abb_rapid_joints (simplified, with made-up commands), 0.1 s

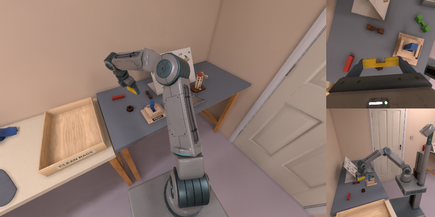R joints 17 42 49 77 -52 77 -81, 668 54 164, 16 -29 -94, -88 -48 0, 95. Torso joints 462. Base. Camera -1 119 636, 65 -27 -71, -39 -92 0
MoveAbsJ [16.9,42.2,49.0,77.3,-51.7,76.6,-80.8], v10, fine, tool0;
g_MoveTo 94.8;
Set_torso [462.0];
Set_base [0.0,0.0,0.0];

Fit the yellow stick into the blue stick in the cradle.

MoveAbsJ [16.1,40.7,44.9,77.6,-47.2,80.6,-65.5], v200, fine, tool0;
g_MoveTo 84.7;
